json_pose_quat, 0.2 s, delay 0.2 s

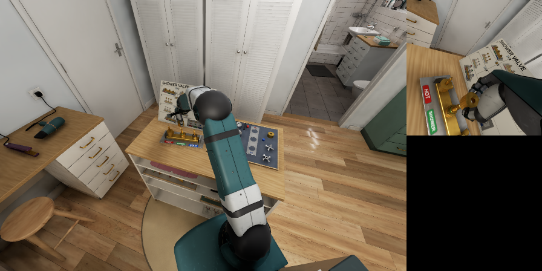R 721 12 156, -1 0 -100, 100 0 -1, 33, tips 15 22 124, 24 70 126, 6 71 125. Base. Head -21 46. Camera -10 144 774, 66 -25 -71, -37 -93 -1
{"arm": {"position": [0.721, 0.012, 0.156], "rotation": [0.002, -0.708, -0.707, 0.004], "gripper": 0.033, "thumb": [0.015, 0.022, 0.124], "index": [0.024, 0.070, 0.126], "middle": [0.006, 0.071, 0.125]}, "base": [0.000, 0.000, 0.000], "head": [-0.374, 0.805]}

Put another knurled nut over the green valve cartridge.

{"arm": {"position": [0.720, 0.014, 0.134], "rotation": [0.008, -0.719, -0.695, -0.006], "gripper": 0.018, "thumb": [0.016, 0.035, 0.122], "index": [0.023, 0.062, 0.124], "middle": [0.006, 0.064, 0.123]}}
